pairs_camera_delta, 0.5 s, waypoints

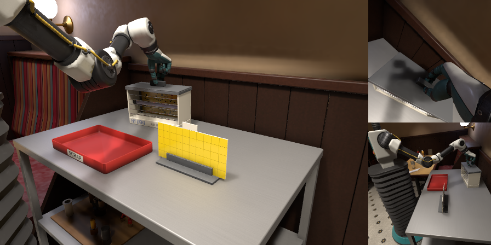R -107 -167 1059, 2 95 32, 48 -29 83, 10, tips 17 36 124, 25 60 126, 10 60 126, -10 41 58, -21 40 53. Base. Camera 367, -2 -95 -32

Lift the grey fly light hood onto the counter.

position x=-3 y=-40 z=-15 rotation rx=+0.1 ry=-0.2 rz=+0.0 grip=-10 thumb thumb_x=+3 thumb_y=+37 thumb_z=-20 index index_x=-5 index_y=-22 index_z=-9 middle middle_x=-5 middle_y=-20 middle_z=-10 ring ring_x=-1 ring_y=+1 ring_z=-2 little little_x=+0 little_y=+1 little_z=-1 | base forward=+0 left=+0 turn_left=+0.0
